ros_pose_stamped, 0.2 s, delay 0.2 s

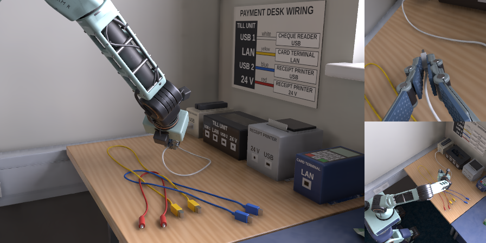R 641 74 59, 38 72 -58, 78 -59 -21, 9. Camera 245 -866 372, 40 88 -24, 91 -42 0
pose: {position: {x: 0.6411, y: 0.0737, z: 0.0588}, orientation: {x: -0.816, y: -0.354, z: -0.358, w: 0.285}}
gripper: {position: 0.0089}

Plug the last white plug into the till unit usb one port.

pose: {position: {x: 0.6489, y: 0.0815, z: 0.0837}, orientation: {x: -0.852, y: -0.226, z: -0.323, w: 0.343}}
gripper: {position: 0.0005}
